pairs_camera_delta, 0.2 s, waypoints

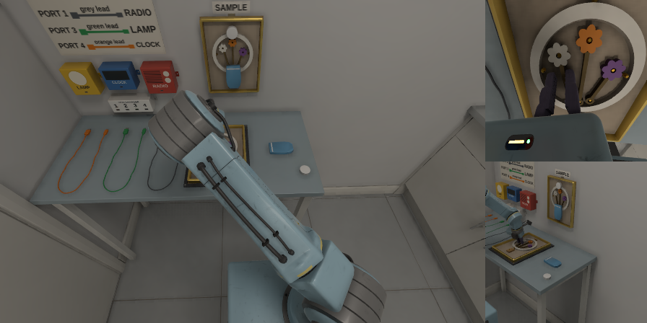R -118 -59 869, -8 36 93, 96 -22 17, 15. Camera 671, 0 -62 -78

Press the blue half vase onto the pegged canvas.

rotation rx=+0.1 ry=+0.2 rz=+0.2
